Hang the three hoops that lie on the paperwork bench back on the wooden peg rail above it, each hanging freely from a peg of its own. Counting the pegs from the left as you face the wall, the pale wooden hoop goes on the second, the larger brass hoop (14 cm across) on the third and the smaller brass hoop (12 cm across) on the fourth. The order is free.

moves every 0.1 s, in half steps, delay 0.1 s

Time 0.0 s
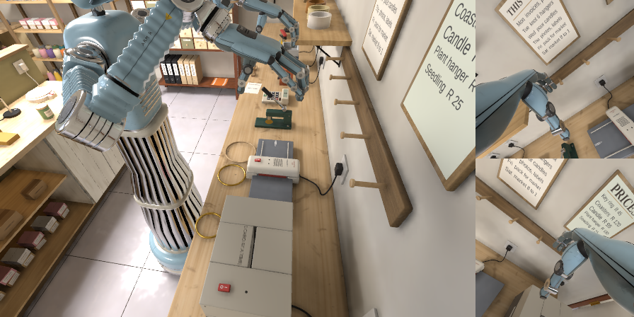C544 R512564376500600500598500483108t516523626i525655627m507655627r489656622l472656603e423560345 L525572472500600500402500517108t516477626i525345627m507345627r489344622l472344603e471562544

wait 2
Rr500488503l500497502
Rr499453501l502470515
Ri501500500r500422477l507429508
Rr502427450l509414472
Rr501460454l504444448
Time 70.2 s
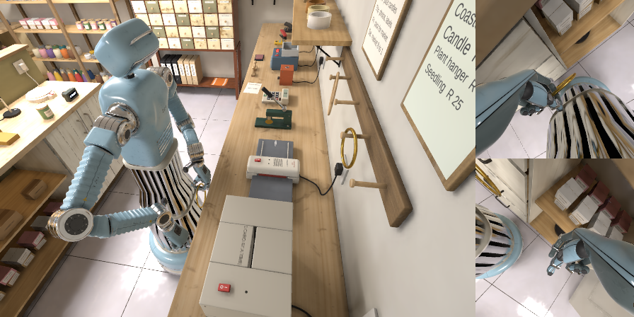C544 R412751381433574506574567493027t516567626i525611628m507611627r490563571l479560563e370644341 L429744455424564514437423511006t520422627i524410623m507390627r491437571l480440563e414693524

hold
hold
hold
hold
hold
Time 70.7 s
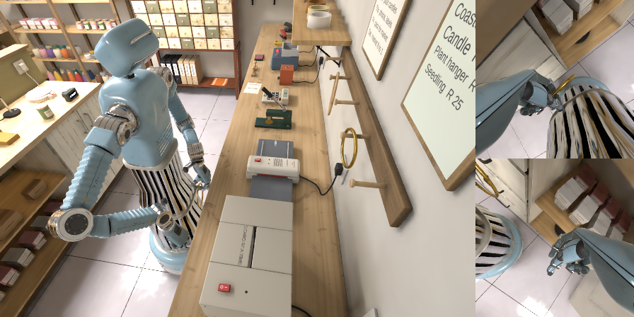C544 R412751381433574506574567493027t516567626i525611628m507611627r490563571l479560563e370644341 L429744455424564514437423511006t520422627i523410623m507390627r491437571l480440563e414693524

Li499504498
hold
Li500503498
hold
hold
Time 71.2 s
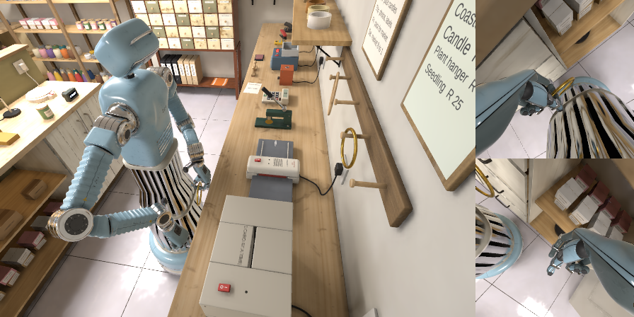C544 R412751381433574506574567493027t516567626i525611628m507611627r490563571l479560563e370644341 L429744455424564514437423511006t520422627i523411623m507390627r491437571l480440563e414693524

Li500503499
Li499503499m500503501
Li499503500m500505499
Lm500505499
Lm500505499
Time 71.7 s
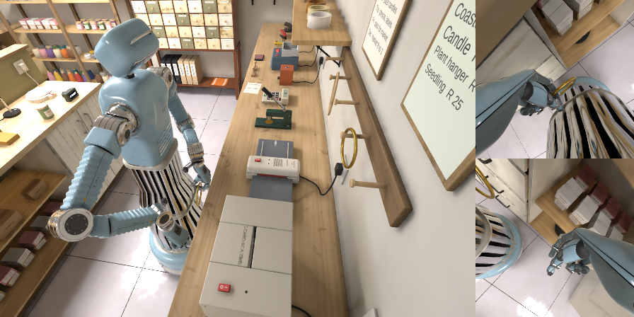C544 R412751381433574506574567493027t516567626i525611628m507611627r490563571l479560563e370644341 L429744455424564514437423511005t520422627i524410623m507392627r491437571l480440563e414693524

Lm499504500
Li499503498m499504499
Li499502498m500504499
Li499501498m500504499
Li500501499m500504500
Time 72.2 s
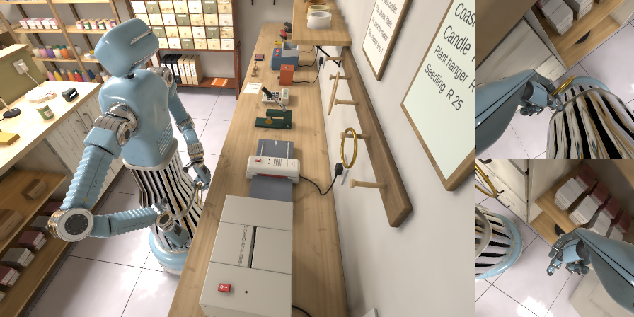C544 R412751381433574506574567493027t516567626i525611628m507611627r490563571l479560563e370644341 L429744455424564514437423511001t520422627i523410623m506399625r491437571l480440563e414693524

Lm500504500
Lm500504500
Li500503500m500504500
Li500504500
hold
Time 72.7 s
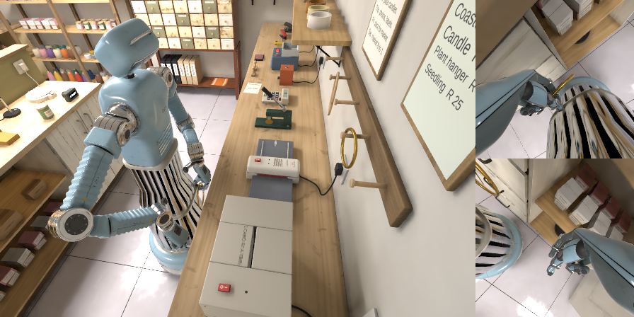C544 R412751381433574506574567493027t516567626i525611628m507611627r490563571l479560563e370644341 L429744455424564514437423511000t520422627i523410623m506406625r491437571l480440563e414693524

L500498500i500504499
R500494500 L500492500i499503498m500501499
R500482500e491488503 L502482499i499502498e495484498
R500472500e487480506 L502472499i499501499e488470496
R500464500e489470506 L498464501i499501498e483462495
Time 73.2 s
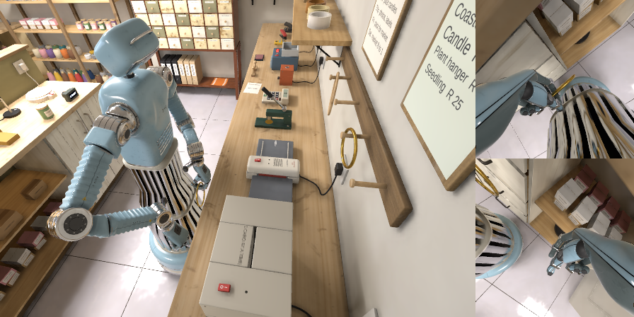C544 R413749381433574506574567493027t516567626i525611628m507611627r490563571l479560563e369643341 L429742455424564514437423511000t520423627i523411623m506408624r491437571l480440563e414692524

R500454500e491462503 L498456501i499501499e483462495
R500446500e490456501 L503446501i500502499e487462494
R500452500e492460501 L501452502e490462495
R500460500e492464503 L498460501t501498499i500503499e490462497
R500462500e495466504 L500462500i500504500e492462496
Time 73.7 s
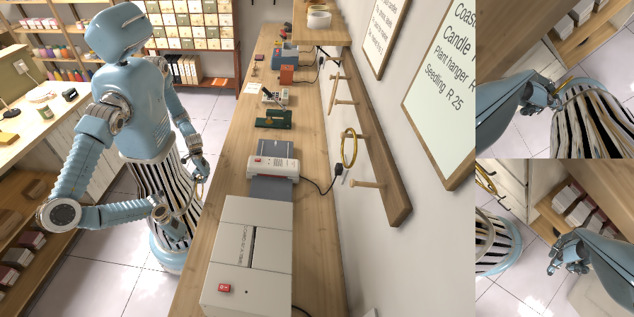C544 R413736381433574506574567493027t516567626i525611628m507611627r490563571l479560563e366633342 L429729455424564513437423511000t520422627i523410623m506408624r491437571l480440563e410681522

R500460500e494464502 L500458500t501497499i500503500e492462496
R501462502e495466504 L500460500t500498499i500503500e493462498
R501460502e495464504 L500462500i499502500e493460498
R498458501e494462502 L500460500e492460496
R498462501e494464502 L500462500t500498500e492460496
